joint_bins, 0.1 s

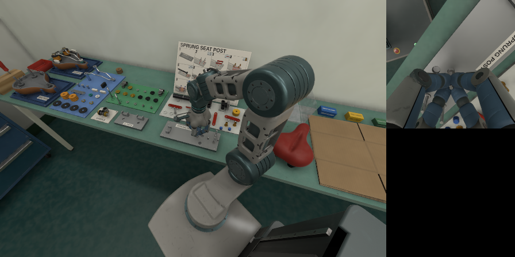R joints 92 -87 -1 131 0 49 57, 328 -192 857, 1 -1 -100, 46 -89 1, 2, tips 0 -10 157, 11 0 157, 0 11 158, -10 0 158. Torso joints 501. Camera -3 115 1466, 47 -39 -79, -64 -77 0

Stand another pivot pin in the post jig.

130 125 123 133 128 128 129 0 128 128 128 128 128 128 128 128 128 128 128 128 128
